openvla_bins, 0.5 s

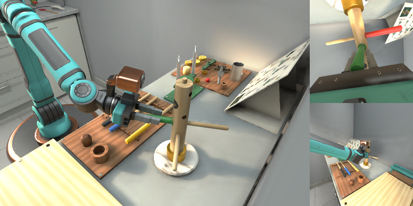R 7 41 609, 96 27 -4, 20 -60 78, 28. Camera 580, -2 -79 -61

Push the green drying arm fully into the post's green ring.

84 97 129 129 85 127 66
